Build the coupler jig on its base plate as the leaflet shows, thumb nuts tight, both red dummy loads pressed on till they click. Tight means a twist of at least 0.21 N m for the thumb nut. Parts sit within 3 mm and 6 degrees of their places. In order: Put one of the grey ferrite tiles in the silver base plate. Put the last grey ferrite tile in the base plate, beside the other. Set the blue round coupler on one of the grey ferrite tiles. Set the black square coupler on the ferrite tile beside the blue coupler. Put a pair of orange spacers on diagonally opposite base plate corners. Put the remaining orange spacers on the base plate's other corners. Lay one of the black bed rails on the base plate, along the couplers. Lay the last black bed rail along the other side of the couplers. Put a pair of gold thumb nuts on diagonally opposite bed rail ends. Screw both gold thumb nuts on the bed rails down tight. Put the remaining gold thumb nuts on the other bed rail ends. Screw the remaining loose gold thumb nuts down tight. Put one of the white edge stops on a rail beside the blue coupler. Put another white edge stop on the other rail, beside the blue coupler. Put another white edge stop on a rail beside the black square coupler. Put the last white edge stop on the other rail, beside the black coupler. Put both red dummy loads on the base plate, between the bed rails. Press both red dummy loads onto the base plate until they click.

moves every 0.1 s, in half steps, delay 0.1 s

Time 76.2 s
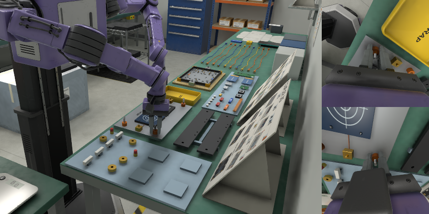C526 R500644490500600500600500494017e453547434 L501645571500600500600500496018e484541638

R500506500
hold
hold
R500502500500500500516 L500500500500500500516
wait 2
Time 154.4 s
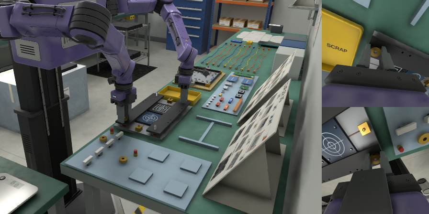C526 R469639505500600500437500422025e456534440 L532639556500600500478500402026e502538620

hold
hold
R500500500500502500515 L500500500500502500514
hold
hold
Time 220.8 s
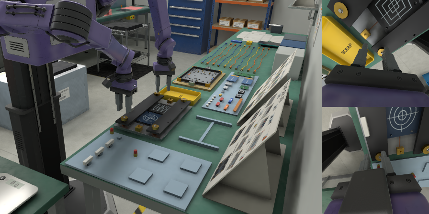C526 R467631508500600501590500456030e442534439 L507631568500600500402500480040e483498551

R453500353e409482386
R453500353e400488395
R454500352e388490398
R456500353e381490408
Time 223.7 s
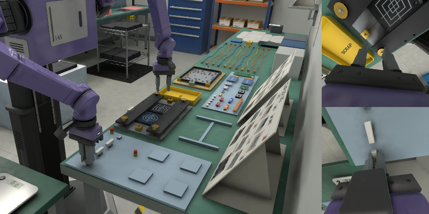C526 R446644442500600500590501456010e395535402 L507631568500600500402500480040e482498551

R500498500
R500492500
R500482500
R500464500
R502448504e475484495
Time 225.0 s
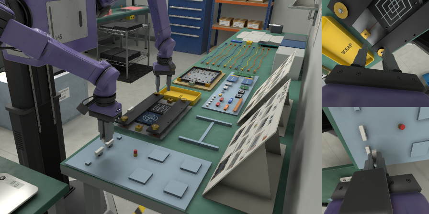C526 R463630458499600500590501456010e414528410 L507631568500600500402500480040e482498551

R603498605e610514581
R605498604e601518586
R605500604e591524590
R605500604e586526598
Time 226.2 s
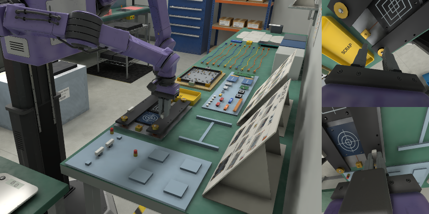C526 R510631504499600500590501456010e449543458 L507631568500600500402500480040e483498551

R527524521
R513522506
R504514501501500498500
hold
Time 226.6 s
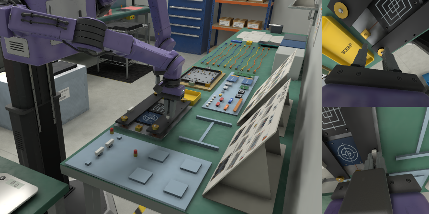C526 R513634507500600500590500456010e449547464 L507631568500600500402500480040e483498551

R501502498
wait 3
R501502498
R501506498
R501510498
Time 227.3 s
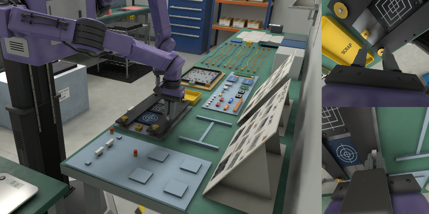C526 R514635507500600500590500456010e449547464 L507631568500600500402500480040e483498551

R498512499
R498514499
R499514502
R500514500
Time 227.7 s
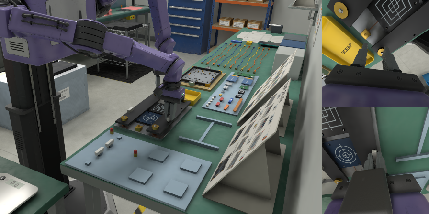C526 R514637507500600500590500456010e449549465 L507631568500600500402500480040e483498551

R500514500
hold
hold
hold
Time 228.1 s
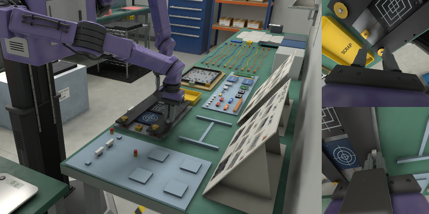C526 R514639507500600500590500456010e449550465 L507631568500600500402500480040e483498551

hold
R500500500500500500514
hold
hold
hold
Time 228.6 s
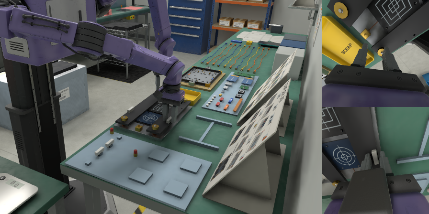C526 R514639507500600500590500456024e449550465 L507631568500600500402500480040e483498551

R499496502
R499492502e499500494
R500478500e501490491
R498464499e503482485
R501450498e501472481
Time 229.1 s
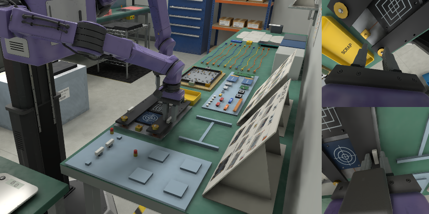C526 R514637507500600500590500456024e449549464 L507631568500600500402500480040e482498551

R500444500
R500448500
R499458502
R498472499
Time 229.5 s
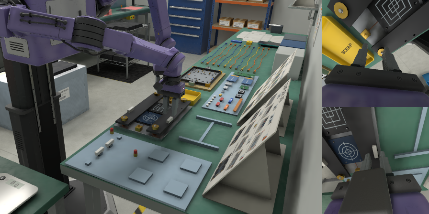C526 R514629507500600500590500456024e449544462 L507631568500600500402500480040e482498551

hold
hold
hold
hold
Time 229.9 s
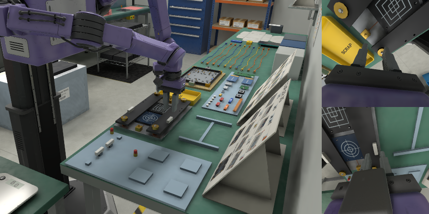C526 R514626507500600500590500456024e449542461 L507631568500600500402500480040e482498551

B496500498
B483500493
B468500486
B459501482
B462501483
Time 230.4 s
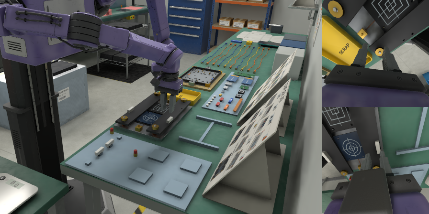C526 R507627507499600500589501454024e438543464 L502632568499600500402499482040e474498553

B476500490
R507504497
hold
hold
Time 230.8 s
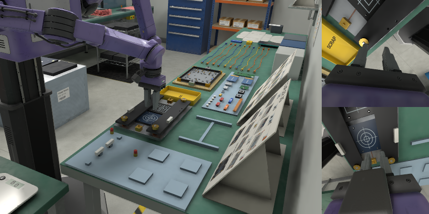C526 R496625509501600500588499452024e431542466 L492630570501600500401501485040e468498554

hold
hold
hold
hold
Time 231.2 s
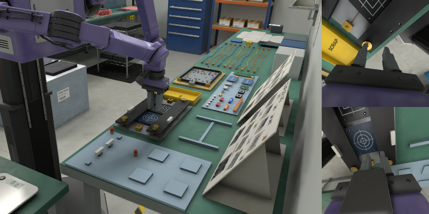C526 R497626508500600500588500452024e431543466 L494631569500600500401500485040e469498554

hold
B501500500
B507500500
B514500500
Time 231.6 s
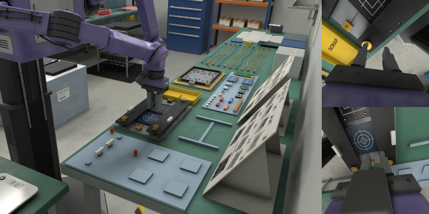C526 R498627508500600500588500452024e432543465 L495632569500600500401500485040e469498554

R500500500 B516500500
hold
hold
hold
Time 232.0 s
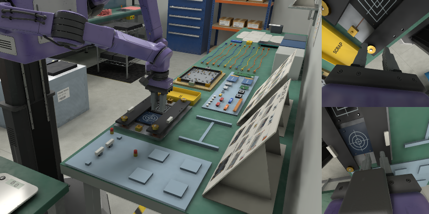C526 R503627505499600500588501452024e436543463 L500632566499600500401499485040e473498552

hold
hold
hold
hold
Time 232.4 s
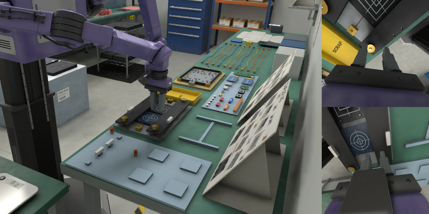C526 R501626506500600500588500452024e435542464 L498631567500600500401500485040e473498552

hold
hold
hold
B496500500
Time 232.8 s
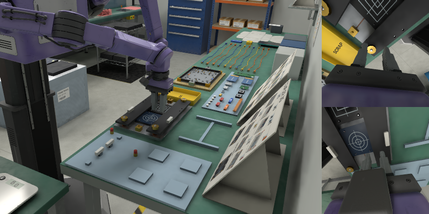C526 R502626506500600500588500452024e435542463 L498631567500600500401500485040e473498552

B488500500
B483500500
B487500500
hold
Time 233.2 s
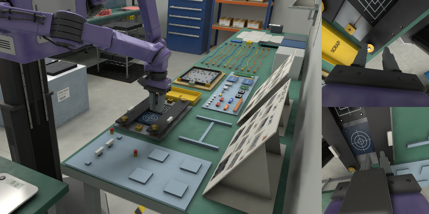C526 R498627508500600500588500452024e431543466 L495632569500600500401500485040e469498554

hold
hold
hold
hold
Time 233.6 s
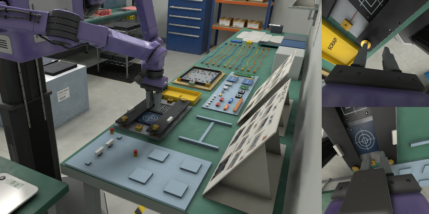C526 R498627508500600500588500452024e431543466 L495632569500600500401500485040e469498554

hold
R496498492 L497490501
R498500474500500500506 L501484496
R496500446 L500474486500496500500
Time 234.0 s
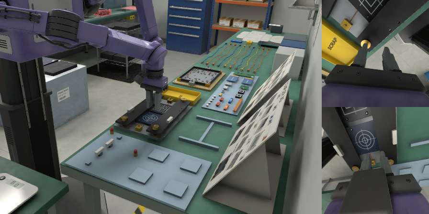C526 R497626508500600500588500452024e431542465 L494631570500600500401500485040e468497554

R490496430 L498466479500494500500e463478479
R489494439 L495470479e479474505
R492496463 Le503472538
R497498486 L499492494e520476560
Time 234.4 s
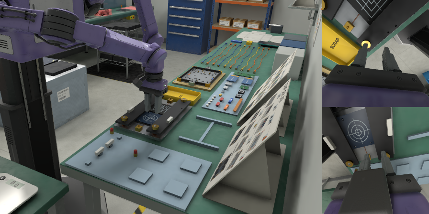C526 R496626498500600500588500452030e429540458 L493626567500600500402500482040e464493553

Le525482566
Le523486562
Le520490555
Le518494549
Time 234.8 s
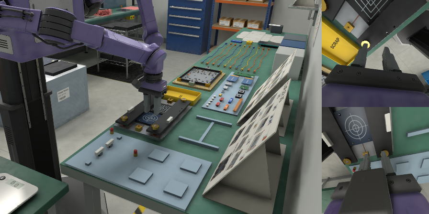C526 R496626498500600500588500452030e429540457 L494626567500600500402500482040e468491563

R496498485 L498496492500498500491e509494536
R492498448 L497486473500494500500e492488509
R487494406 L495476455500488500500e473482479
R484492372 L491468436500484500500e457480456
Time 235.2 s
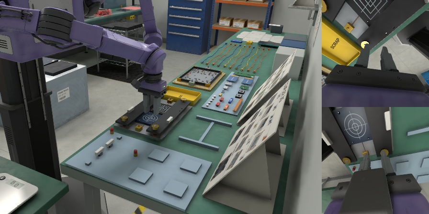C526 R495626494500600500588500452030e427539453 L494625565500600499402500481031e468489566

R480492357 L489464424500482500500e448482445
R477492353 L488466422500480500500e445484443
R478492356 L490466423500480500500e444486444
R480490360 L491468426500480500500e443490446
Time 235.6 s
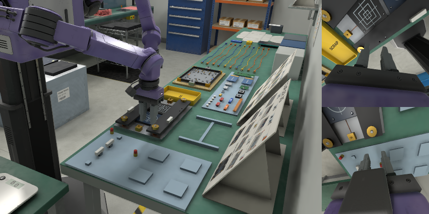C526 R492625472501600500588500452030e420538440 L492619553500600500404500471031e459487557

R480490360 L492468427500482500500e444492451
R478490359 L492470431500484500500e449494458
R477492358 L492474438500486500500e460494470
R479494362 L493480454500488500500e473496483
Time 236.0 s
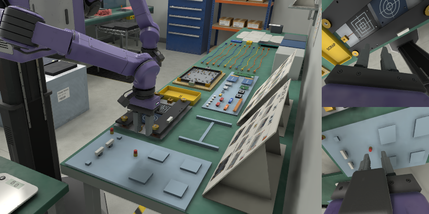C526 R489623451500600500588500452030e412537430 L490615542500600500408500462031e451485550

R483500374 L494486469e485496494
R487504396 L499492484
R488508422
R492512451
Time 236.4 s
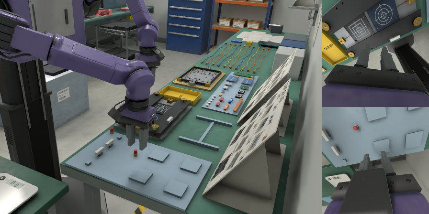C526 R486623431500600501588500452030e407539425 L490612537500600500409500458031e449485550

R495512475
hold
R499504497
hold
